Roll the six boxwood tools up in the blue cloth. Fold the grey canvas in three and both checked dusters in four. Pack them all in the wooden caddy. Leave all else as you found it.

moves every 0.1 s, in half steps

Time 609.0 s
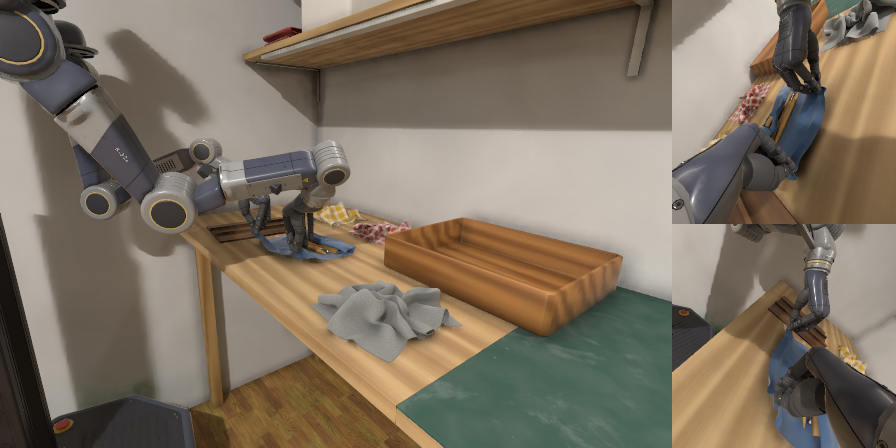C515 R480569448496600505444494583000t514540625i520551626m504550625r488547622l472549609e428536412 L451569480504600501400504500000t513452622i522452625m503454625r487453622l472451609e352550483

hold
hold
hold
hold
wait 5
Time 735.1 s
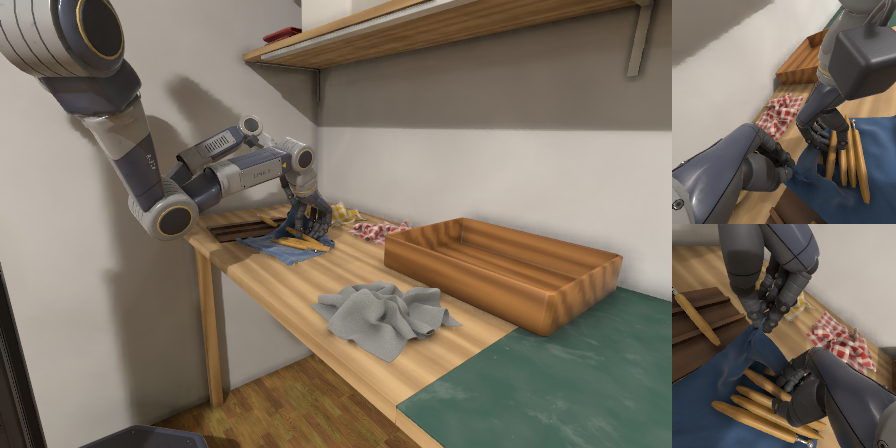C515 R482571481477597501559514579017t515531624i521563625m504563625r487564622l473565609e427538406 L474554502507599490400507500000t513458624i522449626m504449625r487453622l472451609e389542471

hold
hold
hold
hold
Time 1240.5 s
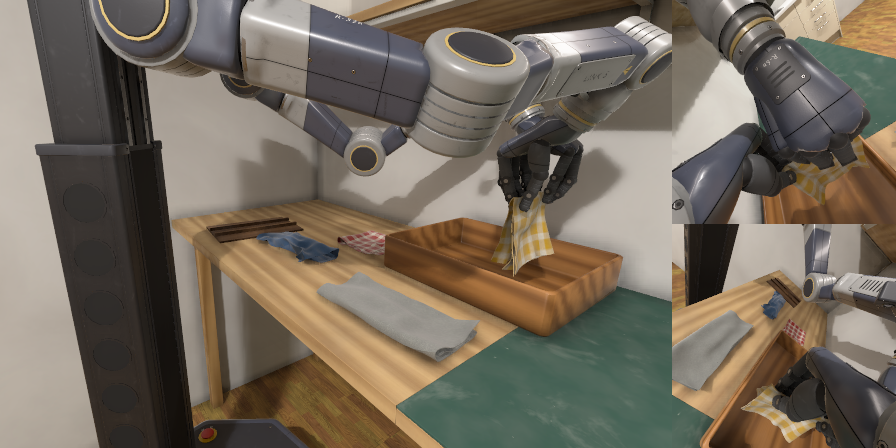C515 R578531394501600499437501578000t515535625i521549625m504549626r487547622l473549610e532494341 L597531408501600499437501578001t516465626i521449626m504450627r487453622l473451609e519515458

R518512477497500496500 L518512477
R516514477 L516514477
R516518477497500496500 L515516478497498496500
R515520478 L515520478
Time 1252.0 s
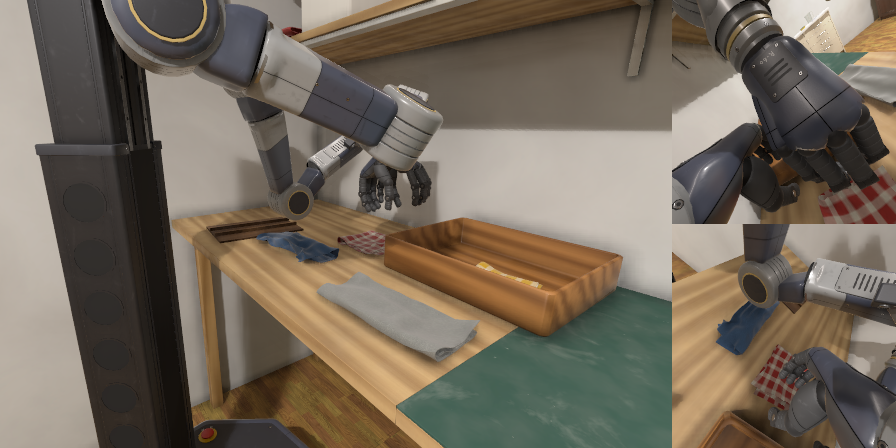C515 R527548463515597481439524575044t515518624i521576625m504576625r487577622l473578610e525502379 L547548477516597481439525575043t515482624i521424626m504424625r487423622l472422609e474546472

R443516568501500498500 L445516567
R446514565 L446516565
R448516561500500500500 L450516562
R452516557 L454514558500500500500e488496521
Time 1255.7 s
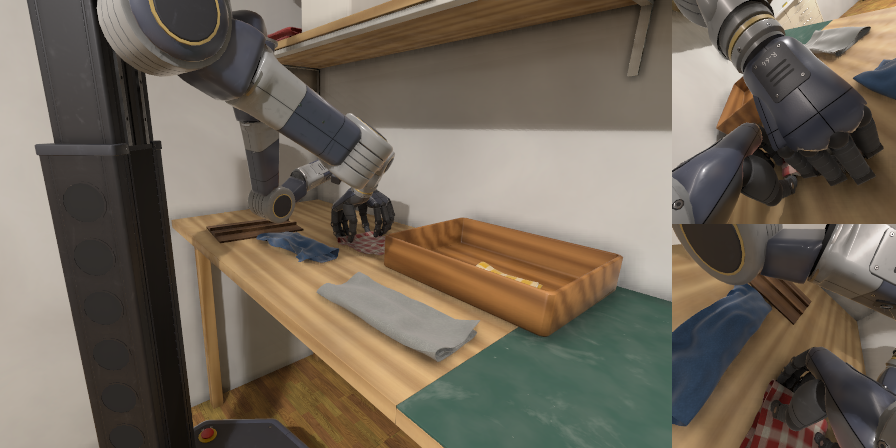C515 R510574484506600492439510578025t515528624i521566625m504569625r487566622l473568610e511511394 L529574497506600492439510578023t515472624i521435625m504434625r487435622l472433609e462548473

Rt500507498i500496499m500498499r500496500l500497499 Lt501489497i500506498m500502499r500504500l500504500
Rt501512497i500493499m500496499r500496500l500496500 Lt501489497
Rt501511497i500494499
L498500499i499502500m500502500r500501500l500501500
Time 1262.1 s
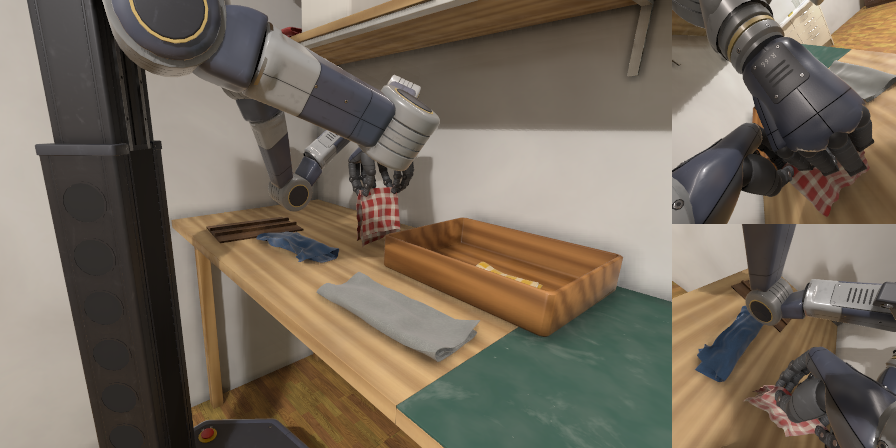C515 R521539468507599491439511578001t515542622i520557625m504559624r487554622l473556609e524502381 L540540482507599492439511578000t516458623i521443625m505443625r487448622l472446609e472543485

R513462477505500504500 L515462478503500504500e516478536
R514464480503500504500 L514464480504500502500e516476536
R512468484503500504500 L512468484505500503500e515474538
R511470486504500502500 L511470486505500503500e515472538
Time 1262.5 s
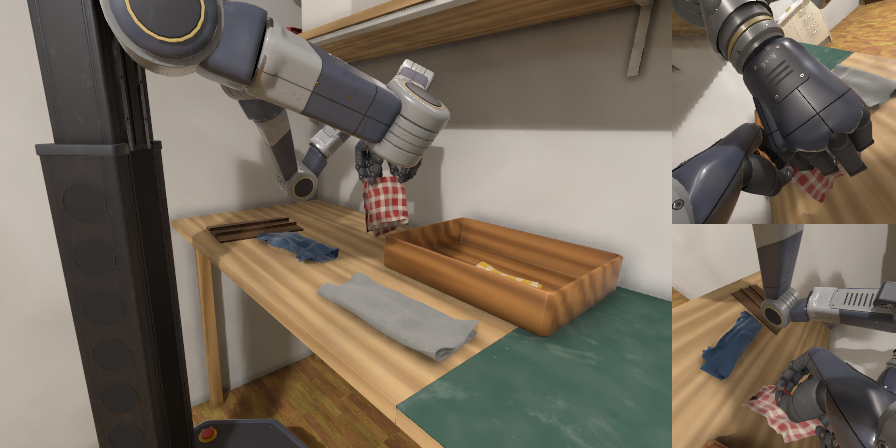C515 R524532465504600495438507579001t515542622i520557625m504559624r487554622l473556609e526500377 L544532478504600495439506579000t516458623i521443625m505443625r487448622l472446609e476538493

R511472486504500502500 L511472487504500502500e514472536
R510476489503500504500 L510476489501500503500e512476530
R506482492503500504500 L507482490501500503500e511480523
R503490495502500501500 L503490495502500501500
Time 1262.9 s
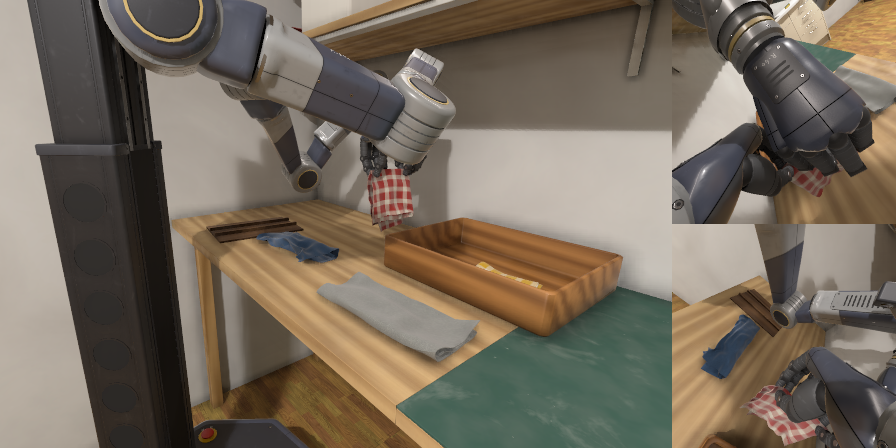C515 R526528463502600497438504579001t515542622i520557625m504559624r487554622l473556609e527499375 L546528476502600497438504579000t516458623i521443625m505443625r487448622l472446609e478532500

R500496496
hold
L497498496
hold
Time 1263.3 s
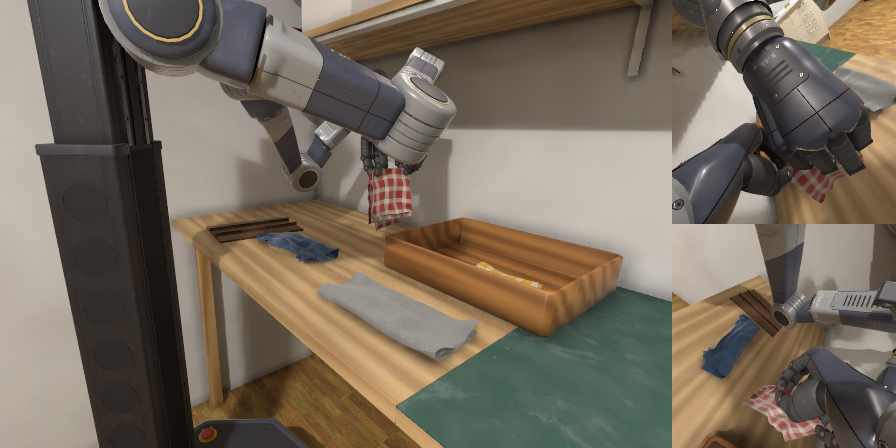C515 R527528463502600497438504579001t515542622i520557625m504559624r487554622l473556609e528499375 L546528476502600497438504579000t516458623i521443625m505443625r487448622l472446609e479532500

L499498497
hold
hold
hold
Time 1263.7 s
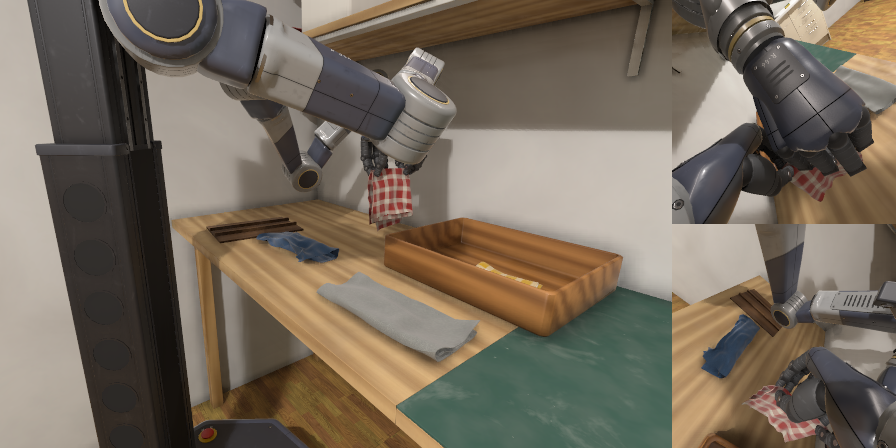C515 R527528463502600497438504579001t515542622i520557625m504559624r487554622l473556609e528499375 L546528476502600497438504579000t516458623i521443625m505443625r487448622l472446609e479532500

hold
hold
hold
hold
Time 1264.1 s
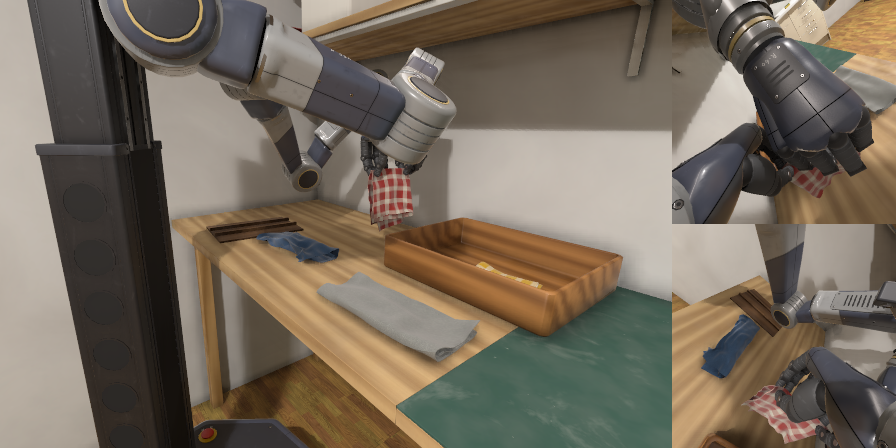C515 R527528463502600497438504579001t515542622i520557625m504559624r487554622l473556609e528499375 L546528476502600497438504579000t516458623i521443625m505443625r487448622l472446609e479532500

hold
hold
hold
hold
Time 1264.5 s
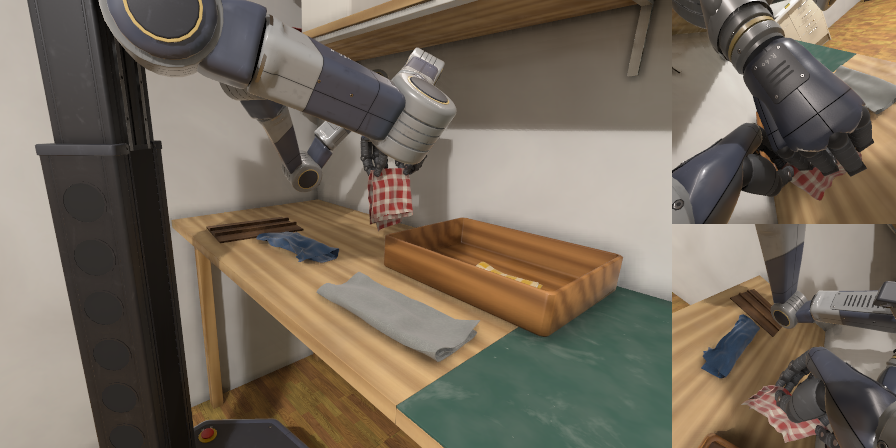C515 R527528463502600497438504579001t515542622i520557625m504559624r487554622l473556609e528499375 L546528476502600497438504579000t516458623i521443625m505443625r487448622l472446609e479532500

hold
hold
R511498483 L511498483e505490509
R526496466 L526496466e513482515
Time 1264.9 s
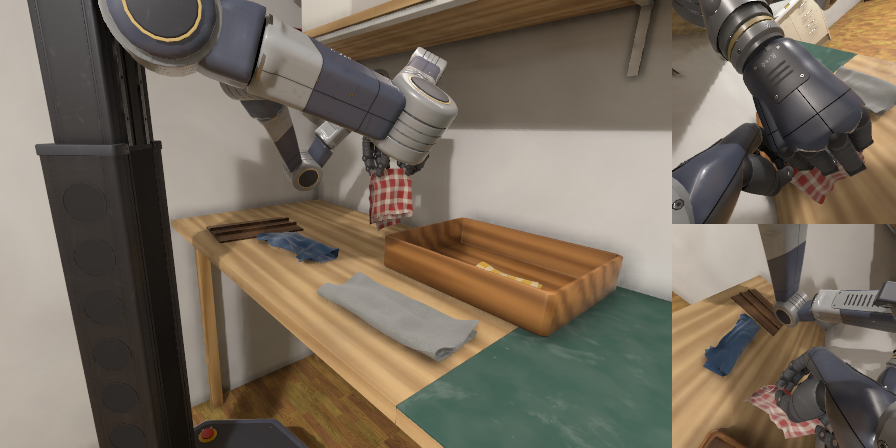C515 R528528461502600497438504579001t515542622i520557625m504559624r487554622l473556609e528499374 L548528474502600497438504579000t516458623i521443625m505443625r487448622l472446609e479531501

R536496453 L536496453e525482508
R541496447 L541496447
R545496444 L545496444
R546496442 L545496444
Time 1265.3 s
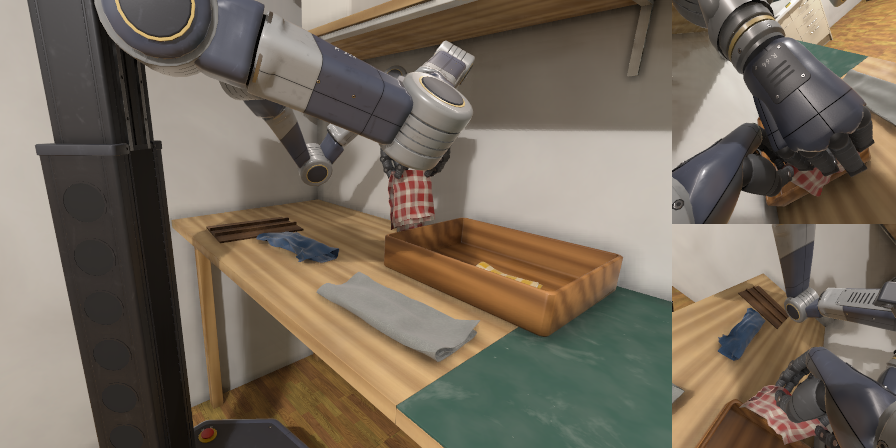C515 R538527449502600497438504579001t515542622i520557625m504559624r487554622l473556609e530500366 L557527463502600497438503579000t516458623i521443625m505443625r487448622l472446609e486528501

R543498443 L542498445
R541500444 L541498444
R541502444e506494465 L541502444499500497500
R541506444498500499500 L541506444
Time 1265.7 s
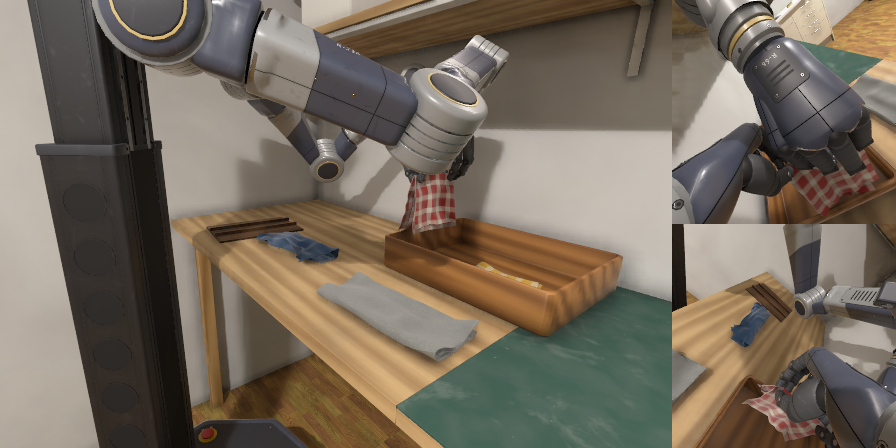C515 R548527437502600497438504579001t515542622i520557625m504559624r487554622l473556609e531500358 L567528451502600497439504579000t516458623i521443625m505443625r487448622l472446609e495524497

R541510444497500496500 L541508444497500496500
R540512446 L538510445
R536512449496500498500 L535512450497500496500
R532514453495500497500 L532514453497500496500
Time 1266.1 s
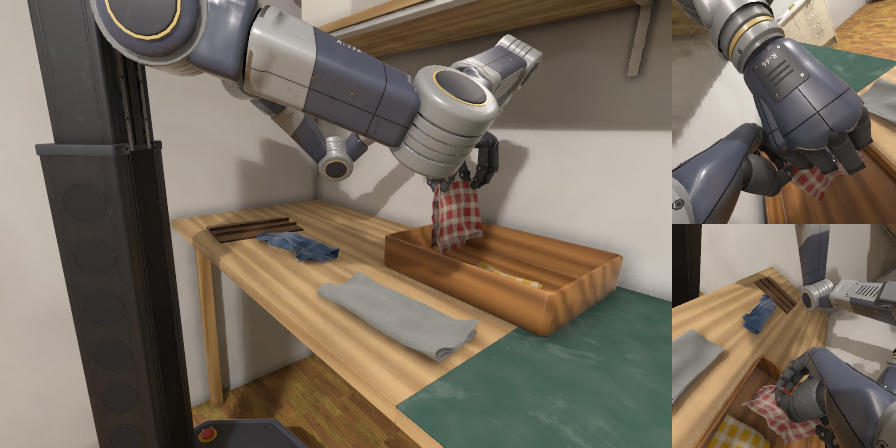C515 R557530426504600495438506579001t515542622i520557625m504559624r487554622l473556609e531500352 L576530439503600495439506579000t516458623i521443625m505443625r487448622l472446609e502523492

R530514457495500496500 L528514456495498496500
R527516458495500496500 L527514458495498496500
R526518459495500496500 L526516459494500495500
R526518461494500495500 L526518461495500493500
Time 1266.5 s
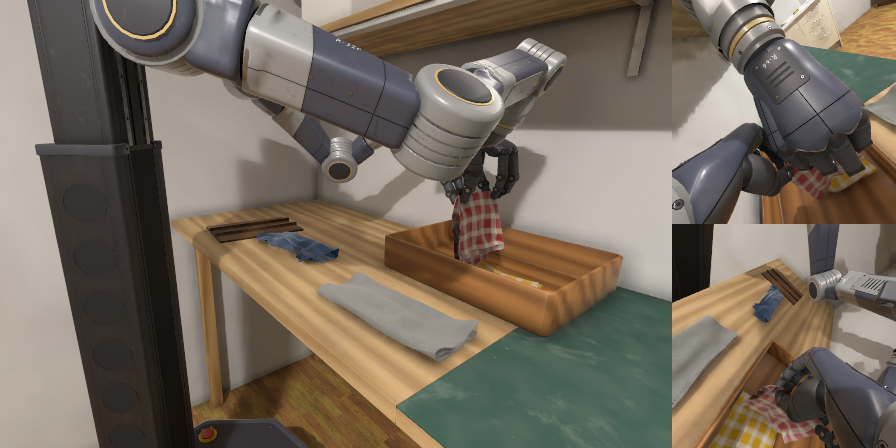C515 R564534416507599491439511578001t515542622i520557625m504559624r487554622l473556609e531500348 L583534430506599491439511578000t516458623i521443625m505443625r487448622l472446609e505523487

R519518469492500494500e502492487 L519520469495500493500
R513518477492500494500 L513520477492500494500
R506518487492500494500 L506518487492500494500
R499518497492500494500 L500518496493500492500
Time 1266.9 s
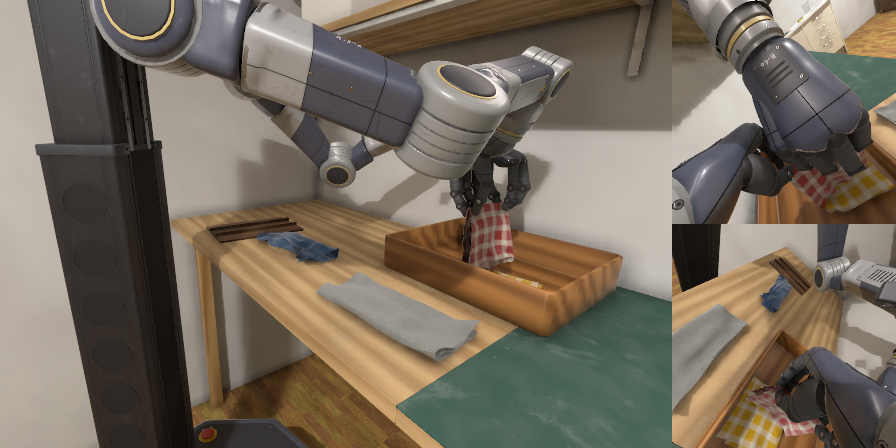C515 R567539412511598485439519577001t515542622i520557625m504559624r487554622l473556609e531500346 L586539426511598486439518578000t516458623i521443625m505443625r487448622l472446609e504526484

R494520504493500492500 L494520504491500491500
R492520507491500491500 L492520507488500492500
R488520510490500493500 L490518511490500493500
R487518514492500494500 L489518514490500493500
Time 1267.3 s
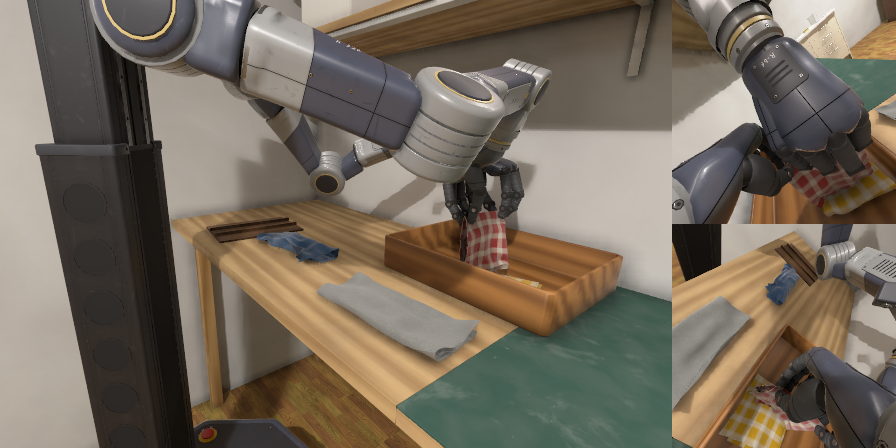C515 R565543414516596478441527576001t515542622i520557625m504559624r487554622l473556609e531501347 L584543427517596479441527576000t516458623i521443625m505443625r487448622l472446609e497532484

R484518519493500492500 L484518519492500494500
R480518523493500492500 L480518523494500495500
R478516523494500495500 L480514523494500495500
R481512520 L482510518495500496500
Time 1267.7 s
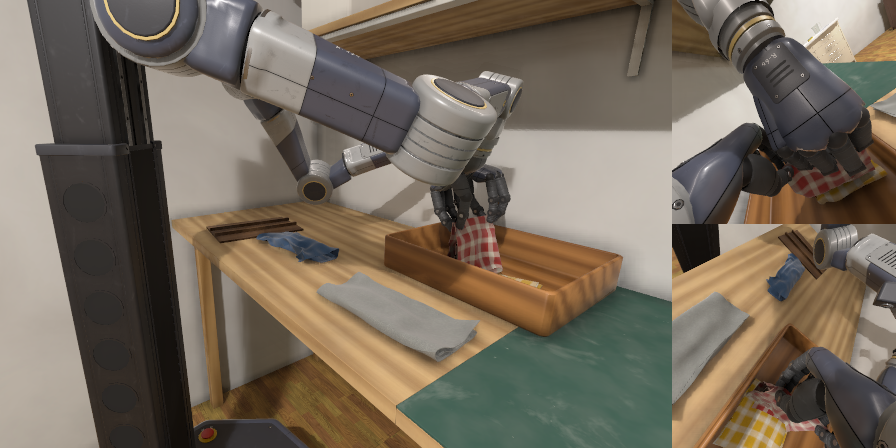C515 R562547419521594473442534574001t515542622i520557625m504559624r487554622l473556609e530502350 L581547432521594473442534574000t516458623i521443625m505443625r487448622l472446609e489537483

R490506511498500499500 L490506511i500508497
L496502503
hold
R496498498
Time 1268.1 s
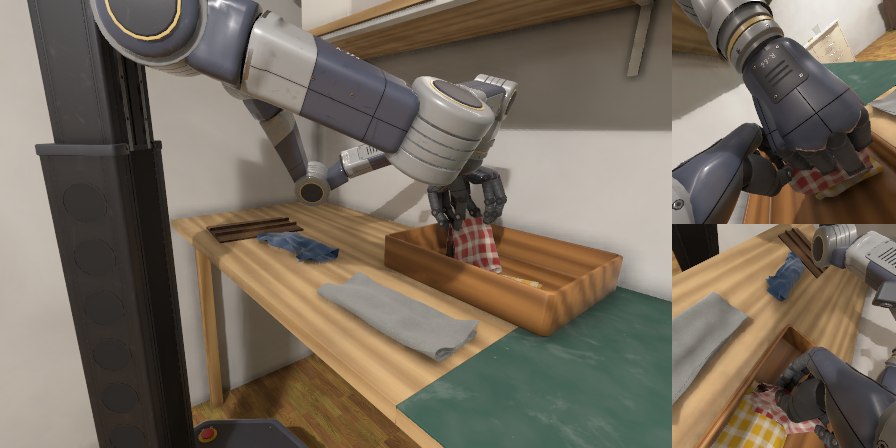C515 R561548419521594473442534574001t515542622i520557625m504559624r487554622l473556609e530503352 L580548433521594473442534574000t516458623i521443625m505443625r487448622l472446609e487538483

hold
Li499507498
hold
Ll500501500
Li500508497
hold
R492504507 L492504507
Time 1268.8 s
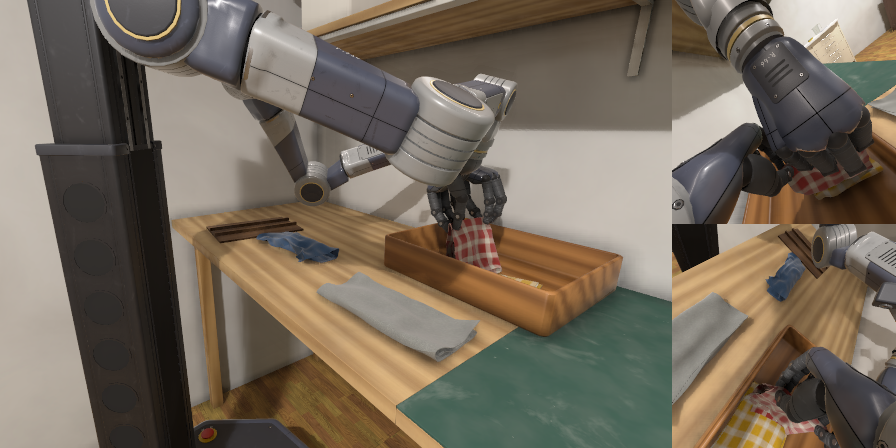C515 R561548420521594473442534574001t515542622i520557625m504559624r487554622l473556609e530503352 L580548433521594473442534574000t516458623i521444625m505443625r487448622l472447609e487538483

R485508517 L484508519
R479512525 L479512525
R475514528 L477516529
R478518527 L478518527
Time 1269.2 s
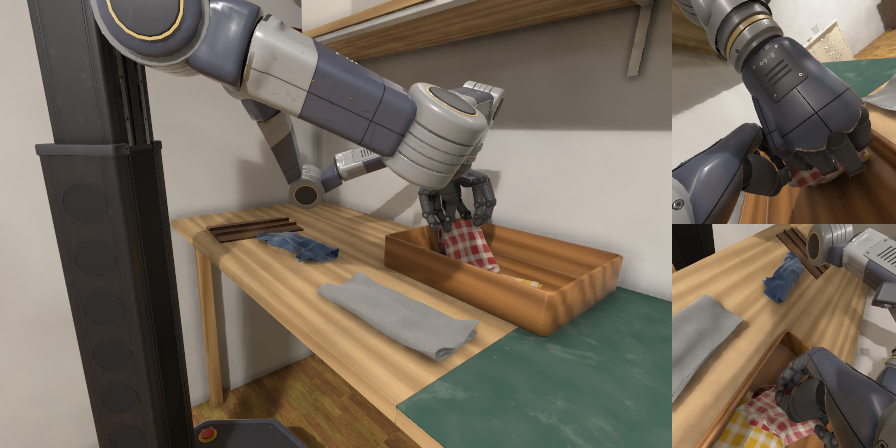C515 R557551425521594473442534574001t515542622i520557625m504559624r487554622l473556609e529504355 L577551438521594473442534574000t516458623i521444625m505443625r487448622l472447609e482540483

R480518523502500501500 L481518522502500501500
R482522518505500503500e497508507 L481520520505500504500
R485524517508500506500 L485524517508500506500
R487524514510500507500 L487524514510500507500
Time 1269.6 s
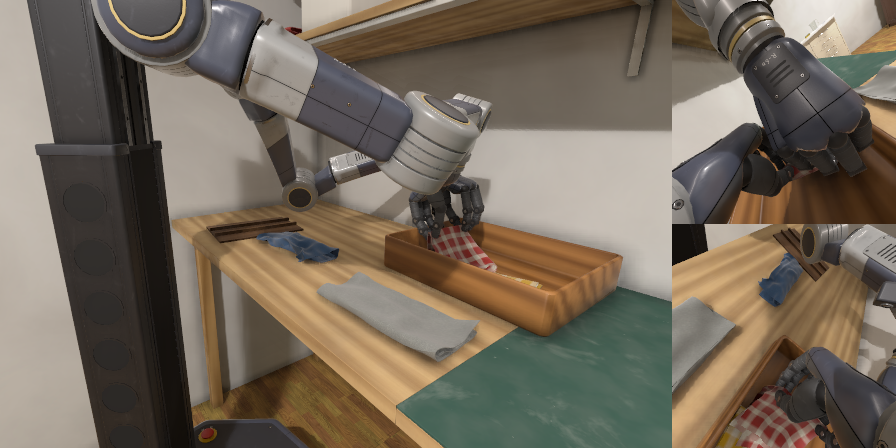C515 R554556430518595476441531575001t515542622i520557625m504559624r487554622l473556609e528506357 L573555443519595476441531575000t516458623i521444625m505443625r487448622l472447609e479542482

R488524512512500508500 L488524512511500510500
R492524507512500508500 L491524509511500510500
R493524505512500508500 L495526506512500508500
R494526504510500507500 L494526504510500507500
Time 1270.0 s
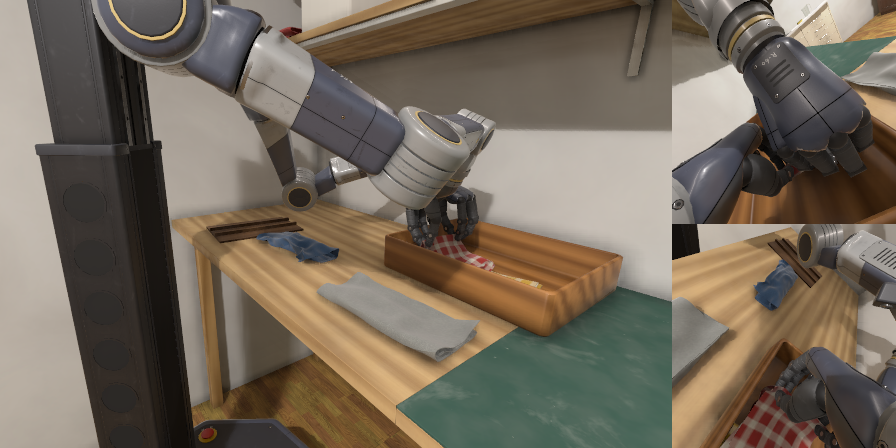C515 R552561432513598483440522577001t515542622i520557625m504559624r487554622l473556609e526511357 L571561446513598483440522577000t516458623i521444625m505443625r487448622l472447609e479542483

R497526501508500506500 L495524502510500507500
R496524498508500506500 L496524498508500506500
R498522499509500504500 L499522497506500505500
R498520499505500503500 L498520499505500503500
